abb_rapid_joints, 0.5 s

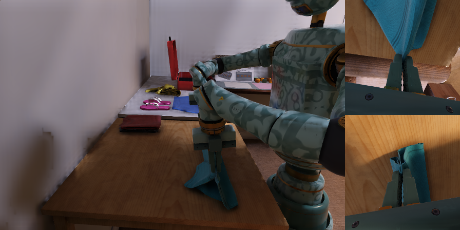R joints 79 35 -81 109 121 -116 21, 417 -128 130, -15 0 -99, -99 -1 15, 5. L joints 69 55 -69 114 122 -121 8, 410 263 131, -15 0 -99, -99 -1 15, 5. Torso joints 299. Base. Camera 511 789 485, 5 -93 -35, -100 -6 2
T_ROB_R: MoveAbsJ [79.3,34.7,-81.4,108.8,121.0,-116.3,21.4], vmax, fine, tool0;
T_ROB_R: g_MoveTo 4.8;
T_ROB_L: MoveAbsJ [69.5,55.4,-69.1,114.0,122.5,-121.2,7.8], vmax, fine, tool0;
T_ROB_L: g_MoveTo 4.8;
Set_torso [299.4];
Set_base [0.0,0.0,0.0];

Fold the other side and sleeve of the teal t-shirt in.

T_ROB_R: MoveAbsJ [83.9,37.0,-83.4,116.4,128.0,-116.8,27.8], vmax, fine, tool0;
T_ROB_R: g_MoveTo 6.7;
T_ROB_L: MoveAbsJ [73.9,59.4,-71.3,121.4,130.2,-123.4,14.0], vmax, fine, tool0;
T_ROB_L: g_MoveTo 6.2;
